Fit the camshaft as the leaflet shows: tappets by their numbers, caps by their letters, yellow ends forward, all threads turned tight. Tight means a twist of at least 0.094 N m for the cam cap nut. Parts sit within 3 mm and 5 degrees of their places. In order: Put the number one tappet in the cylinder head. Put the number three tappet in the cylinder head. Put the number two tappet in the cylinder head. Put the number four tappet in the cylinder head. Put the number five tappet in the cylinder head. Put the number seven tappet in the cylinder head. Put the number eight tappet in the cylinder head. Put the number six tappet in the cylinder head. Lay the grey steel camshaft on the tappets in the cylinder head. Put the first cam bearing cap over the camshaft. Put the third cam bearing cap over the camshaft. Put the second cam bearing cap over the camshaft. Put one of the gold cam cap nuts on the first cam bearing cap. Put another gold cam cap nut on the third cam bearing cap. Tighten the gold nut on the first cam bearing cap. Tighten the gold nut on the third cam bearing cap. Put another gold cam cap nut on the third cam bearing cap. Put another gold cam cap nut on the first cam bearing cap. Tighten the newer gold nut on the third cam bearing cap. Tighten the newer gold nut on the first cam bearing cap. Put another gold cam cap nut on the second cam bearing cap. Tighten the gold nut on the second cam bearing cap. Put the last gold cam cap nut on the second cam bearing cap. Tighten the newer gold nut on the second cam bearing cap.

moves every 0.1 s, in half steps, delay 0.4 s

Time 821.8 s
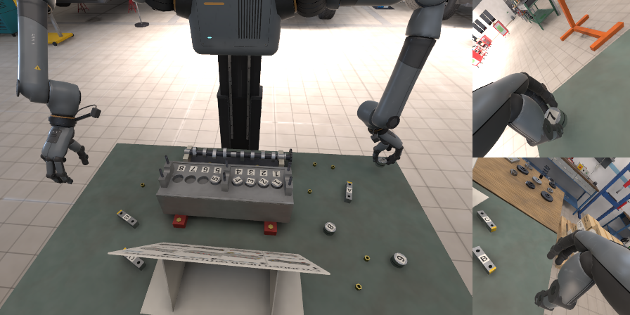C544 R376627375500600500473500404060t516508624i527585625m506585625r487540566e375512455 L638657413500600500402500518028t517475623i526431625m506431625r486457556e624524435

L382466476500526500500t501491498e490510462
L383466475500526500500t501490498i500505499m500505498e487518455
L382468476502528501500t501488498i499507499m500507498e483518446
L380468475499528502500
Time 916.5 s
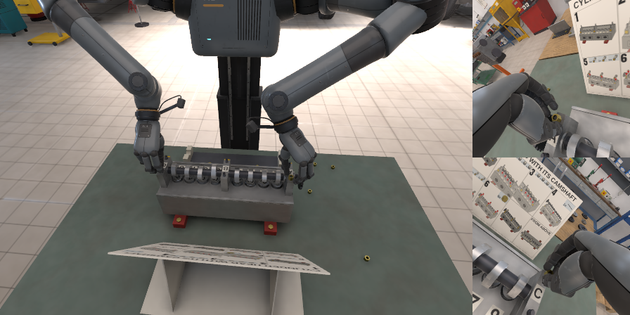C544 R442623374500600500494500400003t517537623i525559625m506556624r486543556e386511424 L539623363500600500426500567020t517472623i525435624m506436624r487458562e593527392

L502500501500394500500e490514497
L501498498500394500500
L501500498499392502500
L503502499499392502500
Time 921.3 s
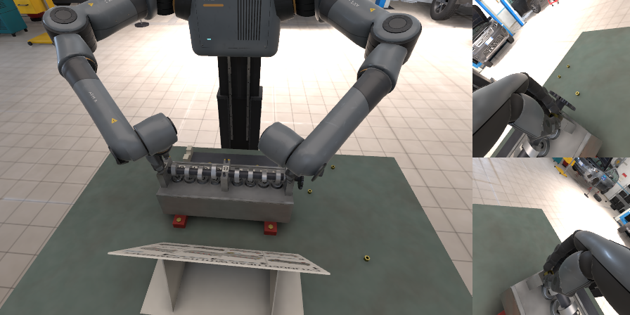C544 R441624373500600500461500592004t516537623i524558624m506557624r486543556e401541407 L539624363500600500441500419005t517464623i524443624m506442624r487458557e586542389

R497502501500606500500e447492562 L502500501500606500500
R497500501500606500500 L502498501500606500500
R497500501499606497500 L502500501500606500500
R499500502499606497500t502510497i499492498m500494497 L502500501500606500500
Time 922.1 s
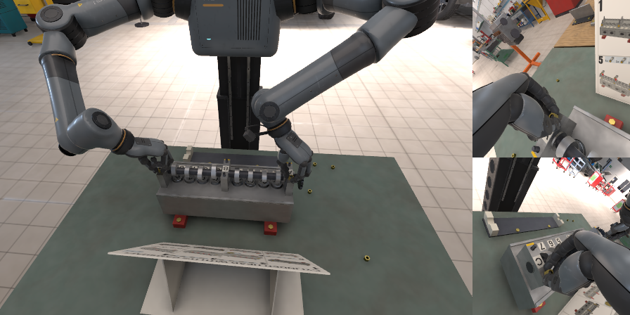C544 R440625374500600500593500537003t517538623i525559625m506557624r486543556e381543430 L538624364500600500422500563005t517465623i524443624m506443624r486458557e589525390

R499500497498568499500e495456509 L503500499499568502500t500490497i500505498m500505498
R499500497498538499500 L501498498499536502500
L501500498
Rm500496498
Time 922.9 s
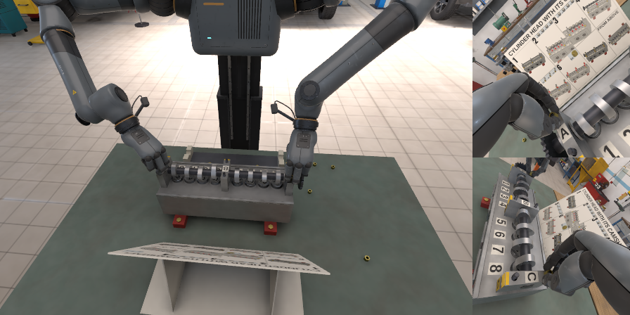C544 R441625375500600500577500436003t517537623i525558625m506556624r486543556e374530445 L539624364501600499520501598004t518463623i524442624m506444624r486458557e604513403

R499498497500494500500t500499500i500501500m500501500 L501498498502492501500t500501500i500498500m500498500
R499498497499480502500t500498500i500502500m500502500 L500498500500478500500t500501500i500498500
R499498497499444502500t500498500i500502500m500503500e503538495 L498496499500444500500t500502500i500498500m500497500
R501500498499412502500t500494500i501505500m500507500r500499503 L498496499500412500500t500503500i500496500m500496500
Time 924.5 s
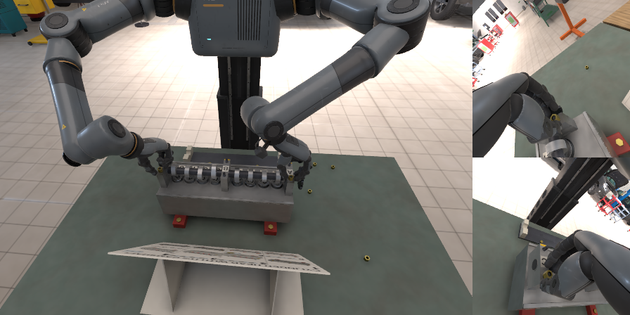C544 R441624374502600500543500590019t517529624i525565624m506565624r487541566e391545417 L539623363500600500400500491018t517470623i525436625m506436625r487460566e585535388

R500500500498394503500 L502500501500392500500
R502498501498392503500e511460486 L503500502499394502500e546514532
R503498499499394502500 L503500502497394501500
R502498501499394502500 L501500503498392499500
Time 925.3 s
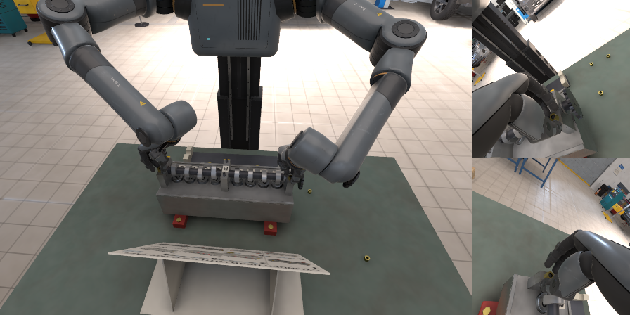C544 R441624373500600500404500529019t517529624i525565624m506565624r487541567e402531405 L540623363501600500526500404018t517470623i525436625m506436625r487460566e598548399

R501500503500396500500 L498502503499392502500
R501502503500398500500 L498502503497396501500
R499502502499410502500 L496502502497408501500
R497502501499422502500 L496504502498420499500e517454522
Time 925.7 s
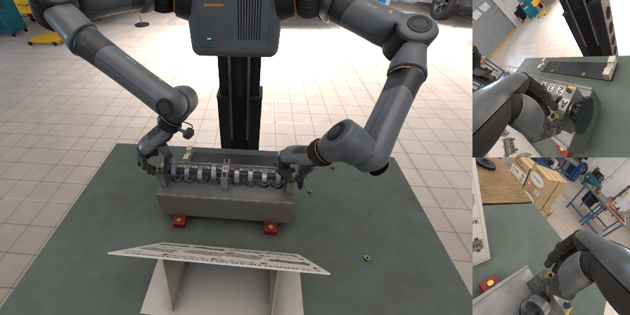C544 R441624373500600500413500450019t517529624i525565624m506565624r487541567e396522410 L540623364501600500589499454018t517470623i525436625m506436625r487460566e612546413

R498502499500436500500 L496502502498436499500
R498502499501466498500 L497500501499464502500
hold
R500500500500500500500
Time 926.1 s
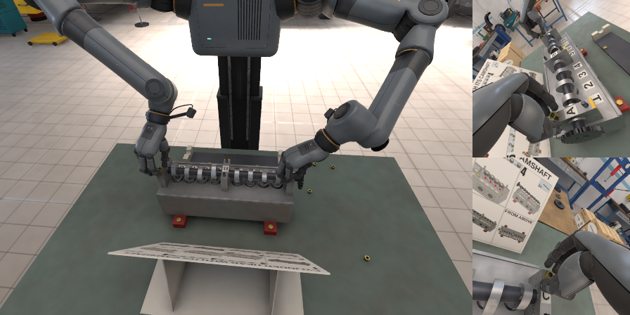C544 R442624374499600500469500405019t517529624i525565624m506565624r487541567e387515420 L540624364501600501596499527018t517470623i525436625m506436625r487460566e619537422

hold
R500500500500506500500t500505499i500497500m500497500 Lt499497500i500504500m500504500
R498500499498520499500t500506499i500496500m500496500 L497498501500502500500t499496500i500505500m500505500
R500500500500526500500t500505500i500496500m500496500 L498500499500504500500t500496500i500505500m500505500
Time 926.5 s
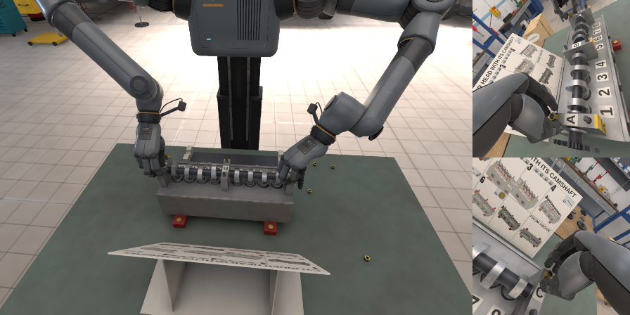C544 R441625374500600500491500400019t517529624i525565624m506565624r487541567e386513423 L539624364500600500588500548018t517470623i525436625m506436625r487460566e620534423

R500500500500518500500t500499500i500496500m500496500 L500500500500504500500t500496500i500505500m500505500
R499500497500508500500i500496500m500496500 L502500501500504500500t500496500
R501500498500506500500t500498500i500496500m500496500 L502500501500506500500t500498499i500501499m500501499
R500500500500508500500t500505499i500500499m500500499 L500500500500508500500t501494498i500503498m500502498r500500498
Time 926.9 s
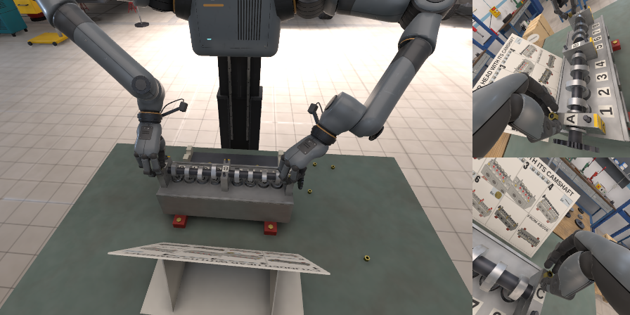C544 R441625374500600499484499401013t517532623i525563624m506563624r487541567e386514422 L539624364500600500588500547013t517468623i525439625m506439625r487460566e620534423

R502500501500514500500t501510498i500498499m500499499r500500497 L500500500500514500500t501493497i500504498r500500497
R500500500500530500500i500499499 L500500500500530500500t501493498i500504499m500503499
R499500497501564498500t501505499m500500501r500500497 L501500498500566500500r500500497
R500502496501592498500t501505499i500498499m500499500r500500497 L501500498500594500500i500504499m500504499r500500497
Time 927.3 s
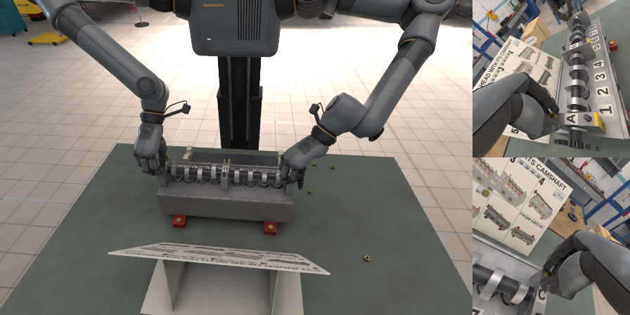C544 R441625374500600500475500403010t517531623i524558625m506558624r487541567e387515421 L539624364500600500590500544007t517466624i525442625m506442625r487460566e620535423

R499502495500602500500t501506498i500497499m500499499r500500497 L501500498500606500500t500493498i500505498
R499500495500604500500t501507498i500496499m500498499r500500497 L499500497500608500500t500492498m500505498r500500497
R498500496500604500500t502509497m500498499r500500497e539540462 L501500498500608500500t500491497i500506498
R498502496500604500500t502510497m500497499 L501498498500608500500r500499497
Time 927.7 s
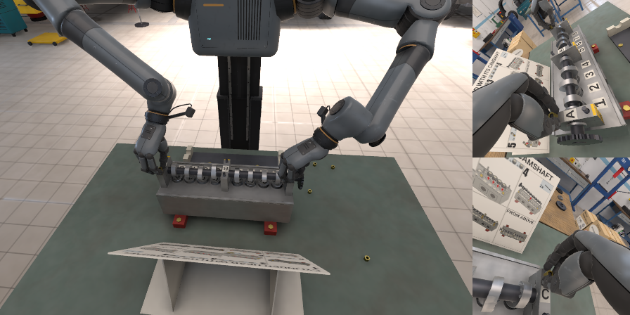C544 R442625374501600500442500419007t517535623i525559624m506558624r487541563e392521414 L540624364500600500600500508005t517464623i524442624m506442624r487460562e617542419

R498500496501604498500r500501497 L499498497501608498500t501490497
R497500498501604498500t502510497i500496499m500496498 L498498499499606497500m500505498
R497502498501604498500 L498498499499606497500r500499499
R496500500501604498500r500501499 L500498500499608497500
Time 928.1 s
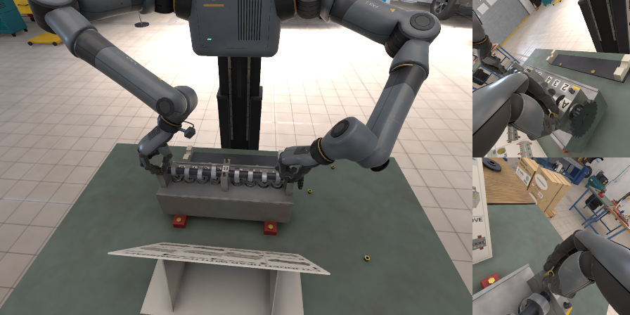C544 R442625374500600500403500474006t516535623i524557624m506557624r487541560e398528407 L540625364499600500581500441005t517464623i524443624m506443624r487460559e608548408

R496500500500604500500 L500498500499608497500
R496502500500604500500 L500498500498608499500
R496500500499604497500 L500498500498606499500
R497500501499604497500 L500498500498606499500
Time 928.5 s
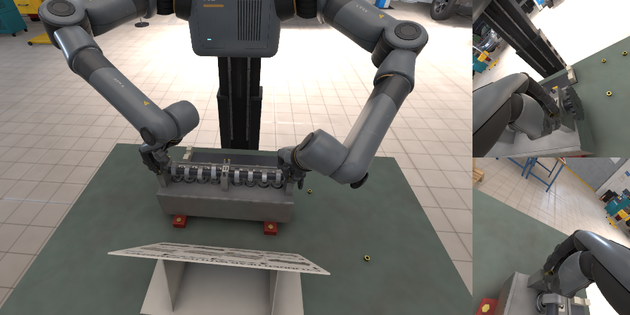C544 R441625373500600500419500558004t516536623i524557624m506557623r487542557e402539405 L539625363499600500502500400004t517464623i524443624m506443624r487458557e591548394

R497500501500604500500 L500498500501606498500e488458486
R497500501500606500500 L500498500501606498500
R497500501498606499500 L500498500500606500500
R499500502499604497500 L502498501500606500500
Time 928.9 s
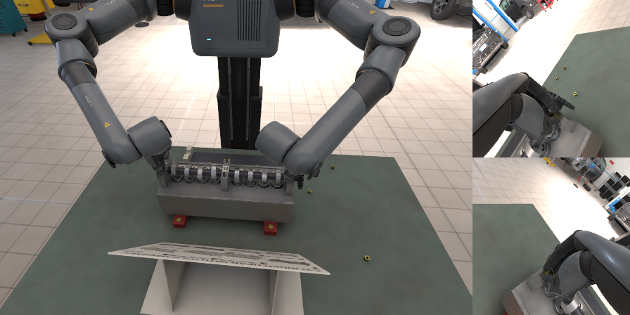C544 R441625373500600500483500599004t516536623i524557624m506557623r486542556e398545410 L539625363500600500428499430004t517464623i524443624m506444624r487458557e585542389

R499500502499604497500e448490569 L502498501500606500500
R500500500498604499500 L502498501500606500500
R500500500498606499500 L502498501500606500500
R500500500498606499500 L502498501500604500500
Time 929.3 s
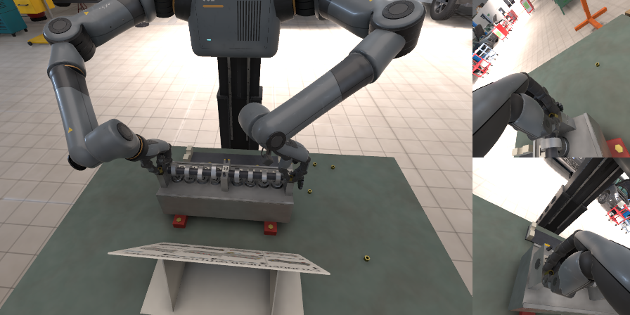C544 R441625374499600500550500587004t517536623i524557624m506558623r486542556e390548418 L538625363500600500400500494004t517464623i524443624m506444624r487458557e585535387

R501500498498604499500 L502498501502604501500
R501500498499598497500 L502498501502600501500
R501498498498582496500 L502498501500586500500
R501500498498568499500e492456514 L502498501499572502500
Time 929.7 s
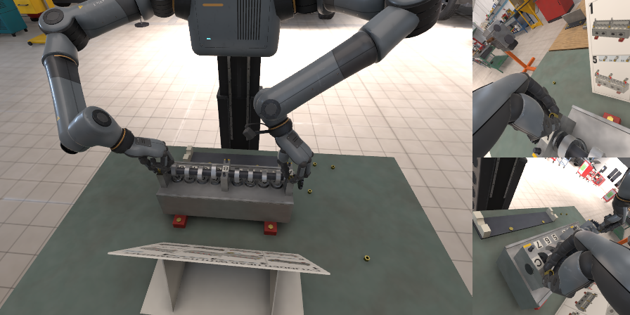C544 R441625374499600500597500526004t517537623i524558624m506557623r486542556e380545434 L538625364500600500428500569004t517464623i524443624m506444624r487458557e591525391

R502500497500560500500e498444492 L502498501501562503500
R499498497498540499500 L500498500502538501500e519488523
R499498497
R499500497500502500500 Lt499492498r500499499
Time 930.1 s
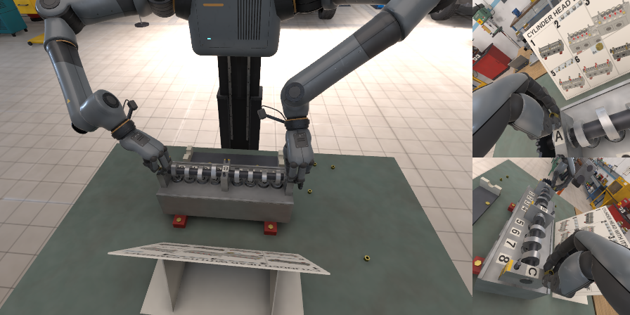C544 R441625375500600500590500456004t517536623i524558624m506557623r486542556e374538446 L538624364501600500494500600004t517464623i524443624m506444624r487458557e602517400

Lt499494498i500506499m500504498
Rt501507498 Lt499495499i500504499m500503499
R499498497500498500500t500503499i500498499m500499499 Lt500498499i500501499m500501499
R499498497500496500500t500499500i500501500m500501500 L500498500500498500500t501500500i500499500m500499500r500501501
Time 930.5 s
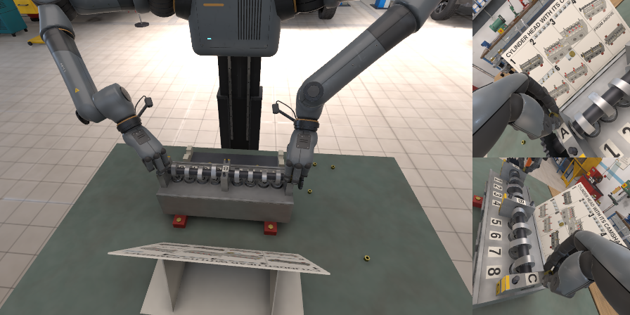C544 R441625375500600499572500431004t517536623i524557624m506556623r486542556e374530445 L539624364501600500524500597004t517463623i524442624m506443624r487458557e606514405

R499498497500494500500t500499500 L500498500500494500500t501501500i500498500
R499496497500488500500t500499500i500502500m500502500 L500496500500488500500t501501500i500498500m500498500
R498498499501464503500t500498500i500502500m500503500 L500496500500464500500t500502500i500498500m500498500
R497498501501438503500t500497500i500503500m500504500 L500498500500438500500t500504500i500496500m500494500r500500501
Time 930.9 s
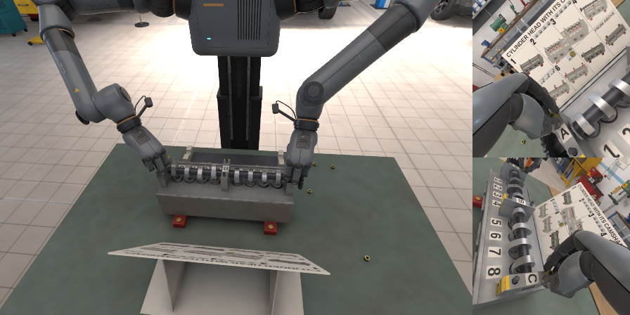C544 R441625374500600500573500431005t517535623i524558624m506557623r486542556e374530445 L539624364500600500523500597006t517464623i525442624m506443625r486457556e606514405

R497500501500424500500 L499498497500422500500t500504500i500495500r500501505
R498500499500410500500t500499500i500502500r500500501 L499498497500408500500r500501505
R499498497500398500500t500499500i500502500m500502501r500499505 L499498497498398499500t500502500i500499500r500501506e444538449
R499498497500394500500m500502501r500498506 L499500497499394497500r500501505
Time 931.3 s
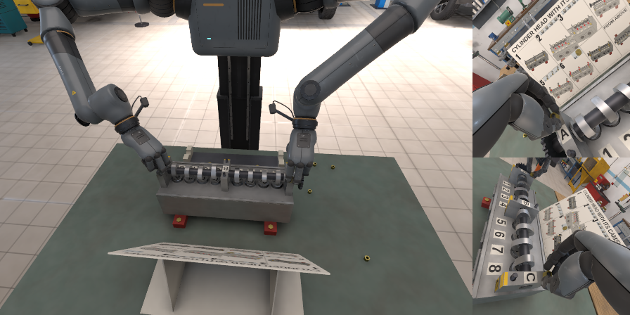C544 R441625374499600500582500442010t517533623i525560624m506559623r486542556e374532445 L539624364500600500509500600010t517466623i525439625m506441625r487458557e605515403

R499500497501394503500t499499500m500502501r500498507 L500502496501392498500
R501502498500394504500i500501500r500499505 L501502498500392500500r500500502
R501500498500394504500t500499500r500500504 L503500499500392500500r500500501
R500500500500394504500m500501500 L503500499500392500500
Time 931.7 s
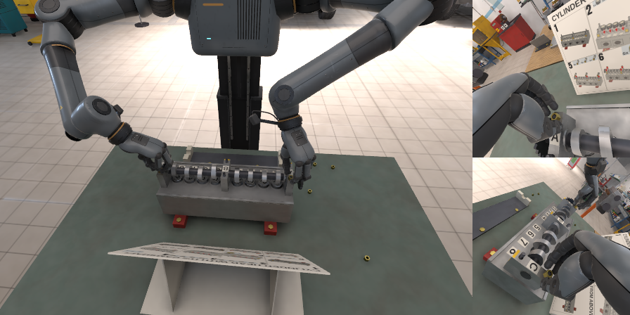C544 R441624374501600499599499515015t517531623i525563624m506562623r487542559e380542434 L538623364499600499436500577018t517470623i525435625m506435625r487459563e593526392

R501500498500392504500 L501500498500394500500
R499500497500392504500 L502500501500394500500e489520496
R499500497498394503500 L503500499500392500500
R501500498498394503500 L501498498500392500500
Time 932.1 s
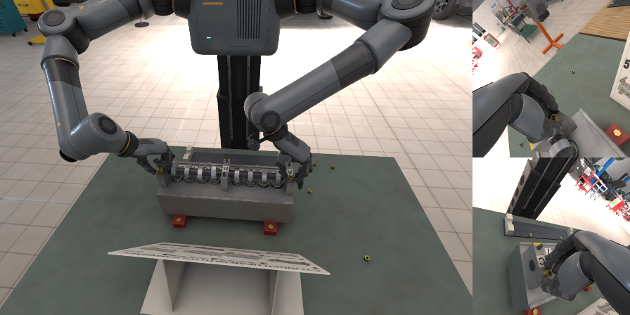C544 R441624374501600500558500582017t517530623i525564624m506564624r487540566e390545418 L539623363500600500400500505018t517470623i525435625m506435625r487460566e586536388

R501498498498392503500 L502500501500394500500e522524518
R500498500498392503500 L503502502498394499500
R502498501498394503500 L503500502498394499500
R502500501498394503500 L502500504499392502500
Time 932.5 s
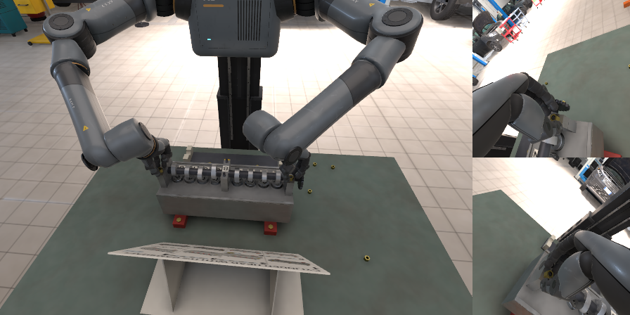C544 R441624373501600500491500600018t517530623i525564624m506564624r487540567e397544410 L539623363500600500422500438018t517470623i525435625m506435625r487460566e585541388

R500500500499394502500e500458496 L501500503499392502500
R502500501499394502500 L501502503497394501500
R502498501499396502500 L501502503498394499500
R501498503499396502500 L501500503499392502500
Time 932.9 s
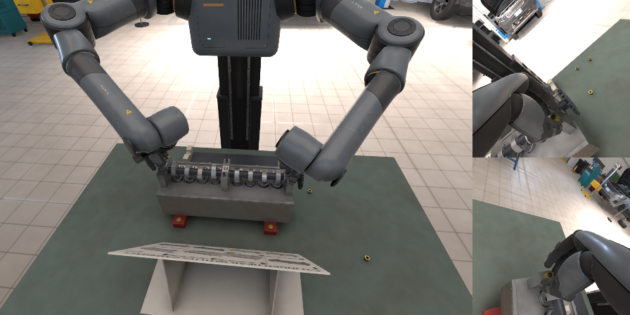C544 R441624373501600500421501562018t517530623i525564624m506564624r487540567e402537405 L539623363501600500492500400018t517470623i525435625m506435625r487460566e591546393

R501500503499396502500 L498500503497392501500
R501502503499396502500 L498502503497392501500
R499502502499398502500 L496504502497396501500
R499502502500408500500 L498504503497406501500
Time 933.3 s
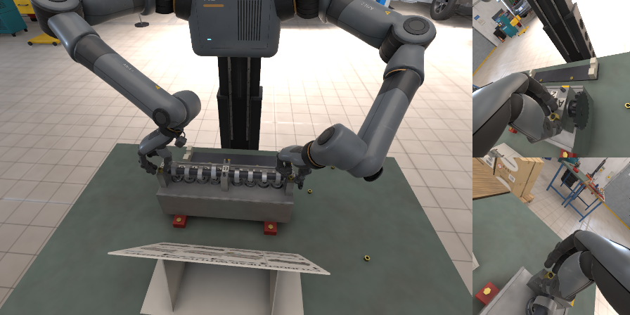C544 R441624373500600500401500485018t517529623i525564624m506564624r487540567e399528406 L540624364501600501568500426018t517470623i525435625m506435625r487460566e605547404

R499502502500418500500 L498502503498416499500
R497502501500436500500 L496502502497436501500
R498500499500468500500 L497500501499468502500
hold
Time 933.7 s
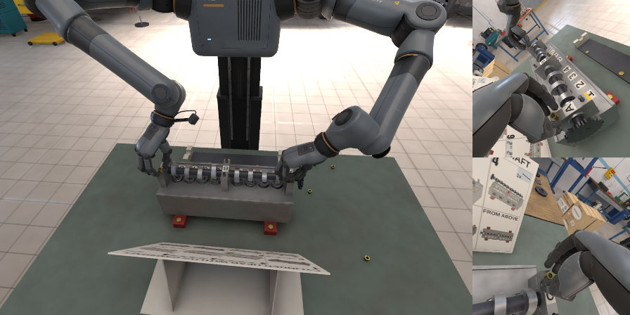C544 R442625373500600500441500419018t517529623i525564624m506564624r487540567e391519414 L540624364501600501600499499018t517470623i525435625m506435625r487460566e617542418

hold
L500500500
R498500499500508500500t500504500i500496500m500496500 Lt500495500i499505500m500506500
R497502501500520500500
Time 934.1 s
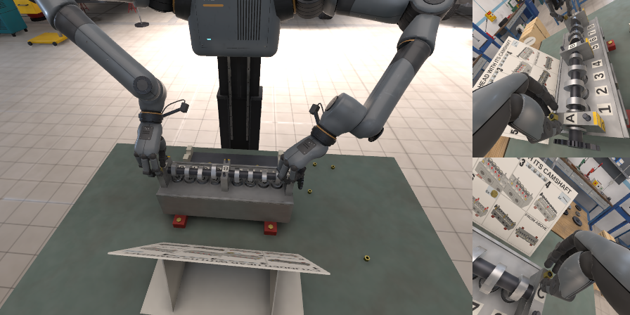C544 R441625374500600500484500401018t517529623i525564624m506564624r487540567e386514422 L539624364500600500589500545018t517470623i525435625m506435625r487460566e620535423

R500502500500522500500i500496500m500496500 L499500502500504500500i499506500m500506500
R501502498500514500500t500503500i500496500m500496500 Lt500496500i500505500m500504500
R501500498500508500500t500498500i500496500m500496500 L501502498500504500500t500498499i500501499m500502499
R500500500500506500500t500501500i500501500m500501500 L500500500500506500500t500495498i500502498m500503498r500500499
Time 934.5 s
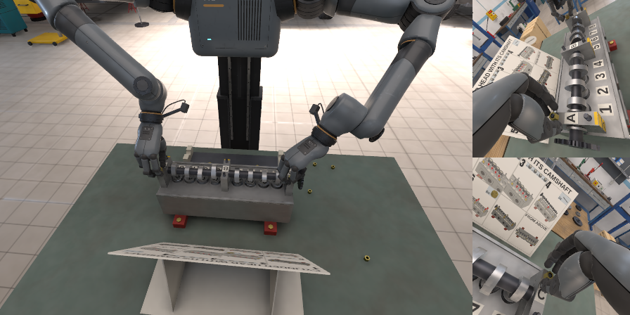C544 R441625374500600500480500402015t517531623i525563624m506562624r487540567e387515421 L539624364500600500590500544014t517468624i525438625m506438625r487460566e620535423

R500500500500510500500t500505498i500500499m500500499r500500499 L500500500500510500500t500492497i500503498m500503498r500500497
R500500500500516500500t501512497i500496498m500497498r500500497 L500500500500516500500
R499500497500536500500t501512497m500495499 L500500500500536500500r500500497
R499500497498570499500m500496499r500500497 L501500498500572500500i500504499r500500497
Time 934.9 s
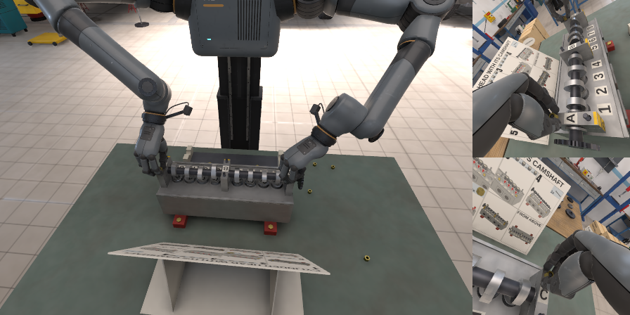C544 R442625374500600500470500405009t517532623i524558624m506558624r487540567e387516420 L539625364500600500591500541007t517466623i525441625m506442625r487460566e620536423

R499500495501594498500r500500497 L501500498500598500500r500500497
R499502495501602498500i500496499r500500497 L499500497499606502500t501493498m500504498r500500497
R498500496500602500500r500500497 L499498497500606500500t501492498m500505498r500500497
R498500496500602500500t502511497r500500497 L499498497501606498500i500504499
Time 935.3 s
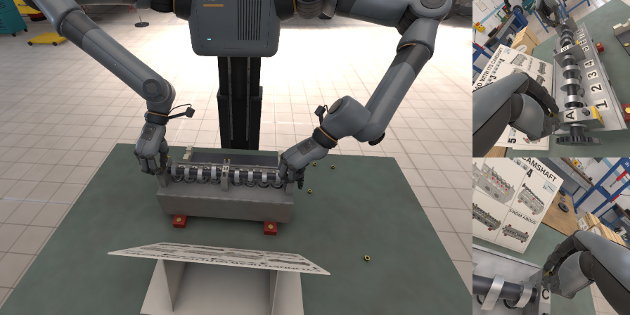C544 R442625374500600500456500410006t517535623i524558624m506557623r487540564e389518417 L539625364501600500596499527005t517464623i525442624m506443624r487460563e619539422

R498502496501604498500m500497499 L498498499501608498500t500491497r500499498
R497500498501604498500m500496499r500501498 L498498499501608498500i500505499m500505498
R495500497500602500500 L498498499499606497500r500499499
R495502497500602500500 L500498500498606499500
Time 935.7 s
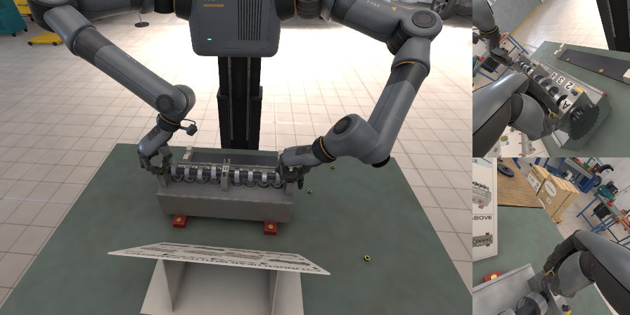C544 R442625374500600500407500463005t516535623i524557624m506557623r487541561e397528409 L540625364500600499588500453005t517464623i524442624m506443624r487460559e611547411

R496502500501604498500i500496499m500495498r500501499e502530504 L500498500498606499500r500499499
R496502500501604498500 L498498499499606497500
R496502500500604500500 L498498499499608497500
R496502500498604499500 L500498500499608497500
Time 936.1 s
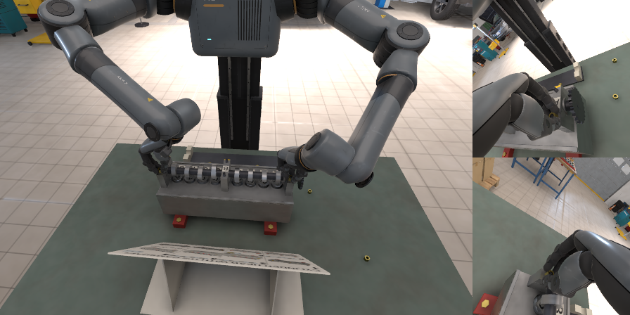C544 R441625373500600500408500539004t516536623i524557624m506557624r487541558e401537405 L539625363499600500526500403004t517464623i524443624m506443624r487459557e597549397

R496502502498602499500 L500498500500606500500
R496502502499602497500 L500498500500604500500
R497502501501604498500 L500498500500604500500
R497502501501604498500 L502498501500606500500e508452498
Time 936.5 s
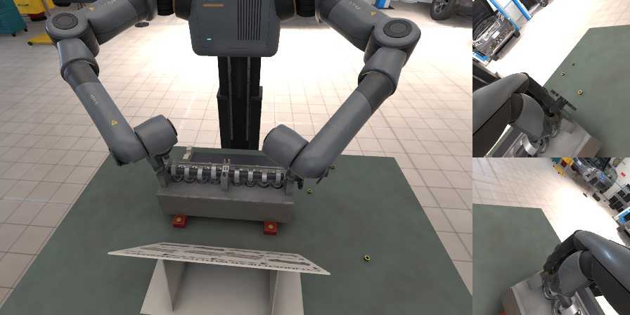C544 R441625373500600500462500593004t517536623i524557624m506557624r487542557e400544407 L539625363499600500448500415004t517464623i524443624m506443624r487458557e586545390

R499502502498604499500 L502498501500606500500
R499500502498604499500 L501498503501604498500
R500500500499604497500 L501498503500604500500t501489497r500499500
R500500500499604497500 L502498501500604500500
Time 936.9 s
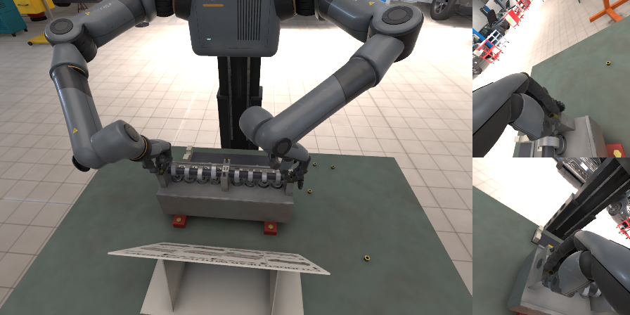C544 R441625374500600500538500593004t517536623i524557624m506557624r487542557e393548416 L539625363500600500402500479004t517464623i524443624m506443624r487458557e584538388

R500500500498604499500i500494498m500494497r500501499 L501498503500604500500
R501500498498604499500 L503498502502606501500
R501500498498596499500 L503498502502598501500
R501500498498580499500 L502498501501582503500
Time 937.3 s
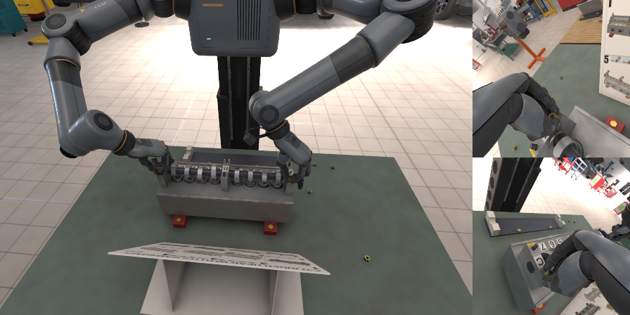C544 R441625374500600500595500530004t517537623i524558624m506557624r487542557e379546435 L538625364500600500424500565004t517465623i524443624m506444624r486457556e592525391

R501500498498568499500e495448509 L502498501501570503500e530470539
R499500497499556497500e498440487 L502498501502558501500i499507498m500505498
R499498497499532497500 L500498500502532501500
Rt500510497m500496499
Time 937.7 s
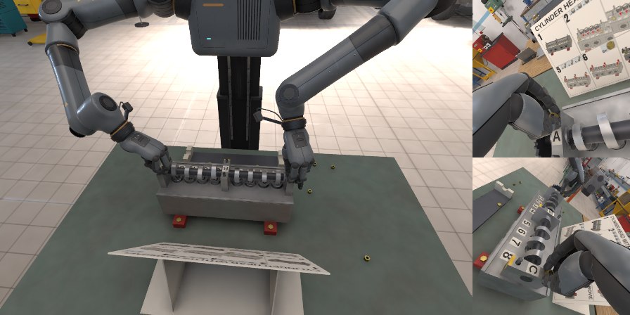C544 R441626375499600500594501465004t518537623i524558624m506556624r486543556e375541445 L538625364501600500482500598004t518464623i524442625m506444624r486457557e601518398

R499500497
L500498500
hold
Ri500495499 Lt499492498
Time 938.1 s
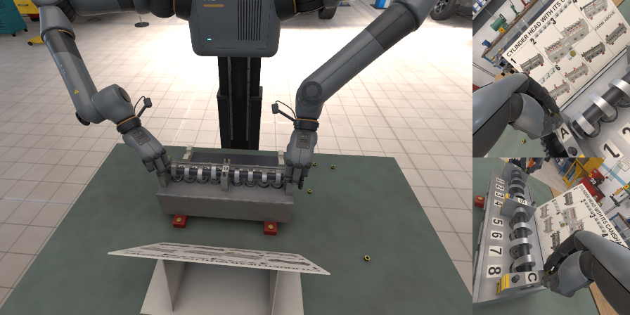C544 R441626374500600500573500432004t518536623i524557624m506556623r486543556e374530445 L539624364501600500524500597004t518463623i524442625m506443625r486457557e605513404

Rt500504498i500498499m500499499 L500498500500498500500t500496499i500503499m500502499
R499498497500498500500t500499500i500501500m500501500 Lt501500500i500499500m500499500
R499498497500494500500m500501500 L500498500500494500500t500501500
R499498497500490500500t500499500i500502500m500502500 L500496500500490500500t500502500i500498500m500498500
R498498499501468503500t500498500i500502500m500503500 L500496500500470500500t500502500i500498500m500498500
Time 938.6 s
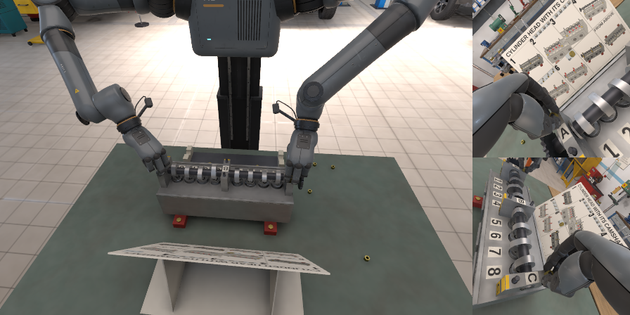C544 R441626374500600500573500431004t517536623i524557624m506556624r486543556e374530445 L539624364500600500523500597004t518463623i524442625m506443625r486457557e605513404

R497498501501440503500t500497500i500504500m500504500e503542499 L500496500500440500500t500503500i500496500m500496500
R497498501500424500500t500495500i500505500m500506500r500498504 L499498497498422499500t499504500i500495500m500495500r500502504
R498500499500410500500t499497500r500499505 L499498497498408499500t499504500i500496499r500503506
R499498497500400500500i500502500r500499505 L499498497501398498500i500499499r500502507
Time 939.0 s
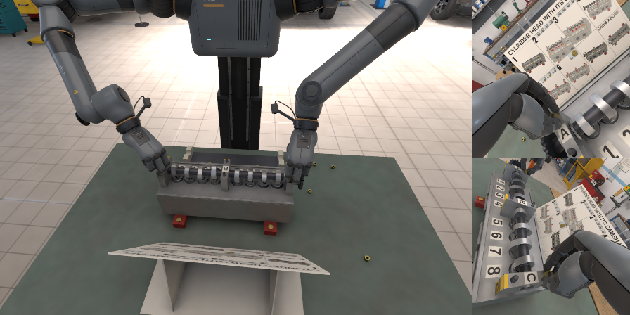C544 R441625374500600500575499434008t518533624i525559624m506557624r486543556e374531445 L539624364500600500519500598008t518465623i525440625m506441625r486457557e605513404

R499498497500394500500r500499506 L500500496501394498500r500501506
R499500497501394503500 L502502497500392500500i500501500e446544461
R501500498500394504500r500499504 L501502498500392500500
R500500500500394504500 L501500498501392498500r500500501
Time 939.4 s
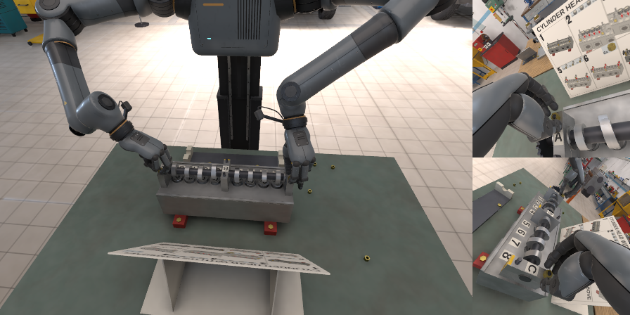C544 R441625374500600500599500483018t517529624i525564624m506563624r487542559e376540442 L539623364500600500464500593017t517469623i525435625m506436625r487459560e599520397

R500500500500392504500 L500500500501392498500
R501500498501392503500r500500501 L501500498498392499500
R501500498500394504500 L503500499498394499500
R501500498498394503500e543474451 L503500499500394500500
